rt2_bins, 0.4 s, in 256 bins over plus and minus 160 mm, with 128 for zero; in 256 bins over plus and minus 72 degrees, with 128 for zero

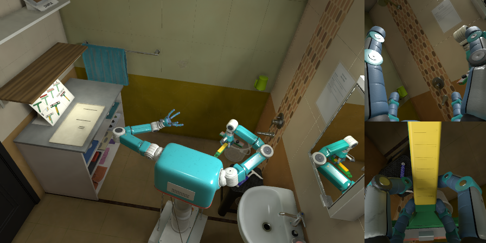R 380 -183 198, 0 0 -100, 90 43 0, 38, tips 0 -25 121, 25 0 122, 0 26 122, -25 0 121. L 365 232 332, 32 -79 53, -95 -27 18, 126, tips 0 73 123, 73 0 123, 0 -73 123, -73 0 123. Base. Camera -903 -211 1541, 70 22 -68, 37 -93 7

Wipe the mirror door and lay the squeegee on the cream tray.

0 128 132 129 128 128 128 209 128 128 128 128 128 128 128 128 128 128 128 128 128 131 128 128 128 128 0 128 128 128 128 128 128 128 128 128 128 128 128 157 132 135
